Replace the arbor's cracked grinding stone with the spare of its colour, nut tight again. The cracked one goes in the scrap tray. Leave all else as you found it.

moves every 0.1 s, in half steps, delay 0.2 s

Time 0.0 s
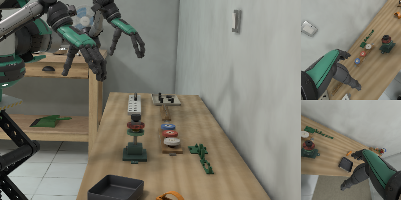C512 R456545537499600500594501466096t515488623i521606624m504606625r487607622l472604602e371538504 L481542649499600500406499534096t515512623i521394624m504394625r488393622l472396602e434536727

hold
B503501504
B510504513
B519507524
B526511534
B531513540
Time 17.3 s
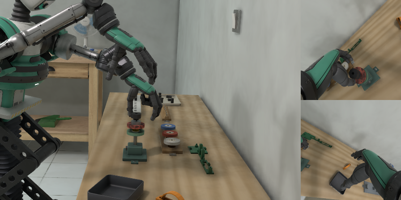C512 R489545527499600500599501485096t515488623i521606624m504606625r487607622l472604602e395536503 L499585580499600500401499516063t506496623i524419625m506419625r490460566l478461559e464553669

L543500510t503491500
L533498530t499492500e508492524
L515498546t496495500
L494500549t493499500
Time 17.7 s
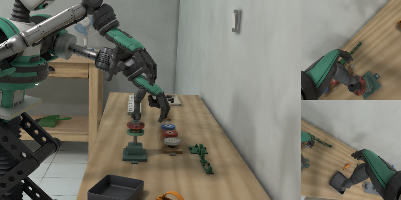C512 R489545526499600500599501485096t515488623i521606624m504606625r487607622l472604602e395536502 L507585577499600500401499516055t522488624i524419625m506419625r490460566l478461559e463552664

L472502533t493504500
L460500513t496507500
L461498484t498506500
L466498468
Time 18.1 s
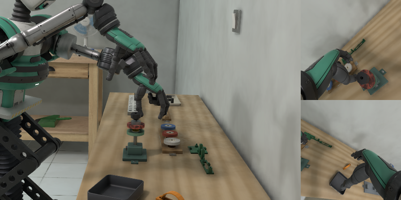C512 R490545527499600500599501485096t515488623i521606624m504606625r487607622l472604602e395536502 L504585586500600499401500516050t514484624i524419625m506419625r490460566l478461559e465552673

L466498475t503501500
L467496492t505498500
L477496502t503498500
L490498503
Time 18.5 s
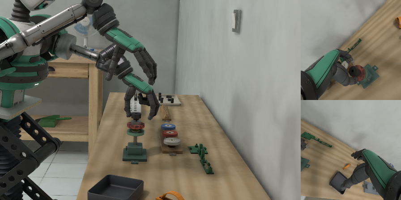C512 R489545526499600500599501485096t515488623i521606624m504606625r487607622l472604602e395536502 L497585582500600500401500516056t513490624i524419625m506419625r490460566l478461559e464554670

hold
Lt500499500
hold
hold
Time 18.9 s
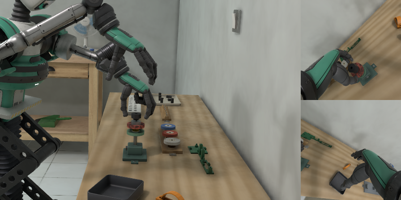C512 R489545526499600500599501485096t515488623i521606624m504606625r487607622l472604602e395536502 L494584582500600500401500516055t515489624i524419625m506419625r490460566l478461559e464554670

Lt500497500i500503500m500503500
Lt500495500i500505500m500505500
Lt500495500i500505500m500505500
Lt500496500i500505500m500505500
Lt500496500i500505500m500505500
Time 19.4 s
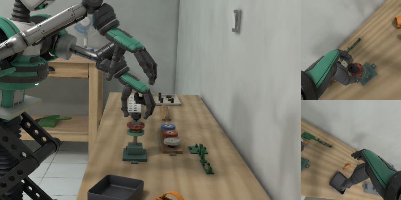C512 R489545526499600500599501485096t515488623i521606624m504606625r487607622l472604602e395536502 L494584582500600500401500516048t515485624i524422625m506422625r490460566l478461559e464554670

Li500505500m500505500
Lt500496500i500505500m500505500
Li500505500m500505500
Lt500496500i500505500m500505500
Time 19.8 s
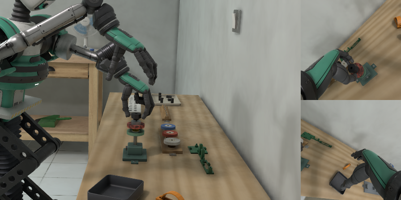C512 R489545526499600500599501485096t515488623i521606624m504606625r487607622l472604602e395536502 L494584582500600500401500516037t515481624i524429625m506429625r490460566l478461559e464554670

Lt500496500i500505500m500505500
Lt500496500i500505500m500503500
Lt500498500i500501500m500502499
Lt501492499i499504499m500505498r500499499l501500499
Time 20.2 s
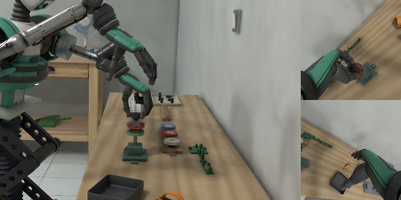C512 R489545526499600500599501485096t515488623i521606624m504606625r487607622l472604602e395536502 L494584582500600500401500516029t515478624i524434626m506433626r490460566l478461559e464554670

Lt501485497i499507498m500508497r500500497l501499497
L498500501500494500500t501483496i499508498m500508497
L498500501500462500500t501482495i499510497m500510496r500500497l501500497e498492467
L497498500501432502500r500500497l500500498e495472444
L499494498502448499500r500500497l500500498e499466456
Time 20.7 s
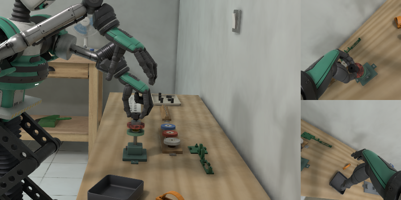C512 R489545526499600500599501485096t515488623i521606624m504606625r487607622l472604602e395536502 L494584582500600500401500514027t515476624i524435626m506434625r490460563l479460557e464554670

L499492498502480499500r500500497l500500498
L498494501
Lt502483496r500499498l500499498e501490502
hold
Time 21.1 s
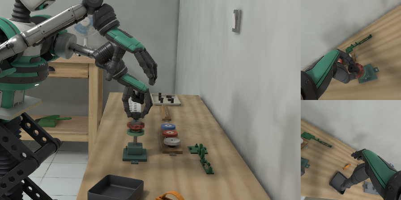C512 R489545526499600500599501485096t515488623i521606624m504606625r487607622l472604602e396537502 L494584582500600500402500481026t514476624i525435625m507434625r491460560l479460554e464549662

hold
Lt503482496m499510497r499499498l500499499
Rr500499500
Ri501500500m501500500r500480501l501492504
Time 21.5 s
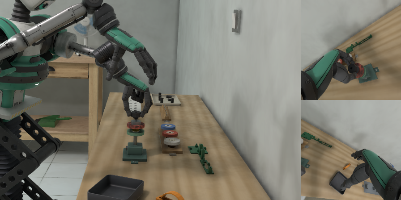C512 R489545526499600500599501485096t515488623i521606624m504606625r487607622l472604602e395536502 L494583582500600500402500481026t515476624i525436625m507434625r491459558l479459552e464548662

Ri502500500m502500500r501448487l503463506 Lr500498499
Ri502500500r502438457l507439486
Rr502461448l506448460
Rr502488463l504476456
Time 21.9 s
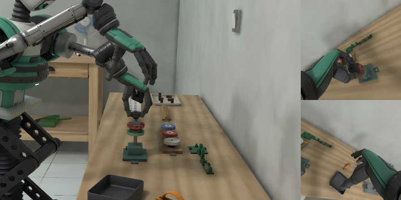C512 R489545526499600500599501485096t515488623i522605624m505606625r488580621l473590608e395536502 L494583582500600500402500481026t516476624i525435625m506434626r490458556l478458551e464548662

Rr501499488l500497472
Rr500500498l500500492
Rt500502501i500494501m500497500r500500497l500501496 L500496500
Rt500508501i500489501m500492500 L498486501e504484502
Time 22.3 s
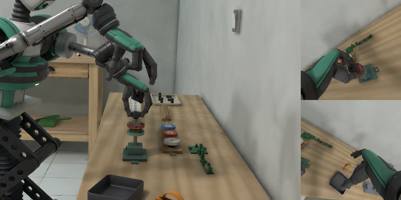C512 R489545526499600500599501485096t515488623i523606624m506606625r490540569l479538563e395536502 L494583582500600500402500481026t516476624i525435625m506434626r490457556l478458551e464548662

Rt500511501i500486500m500488500 L499472508e509466508
Rt500513501i501488500m500488500 L504464525500502500500e514452529
Rt500512500i501488500m500488500 L506464545500504500500e518444551
Rt500512500i500487500m500488500 L510476570500506500500e518456577
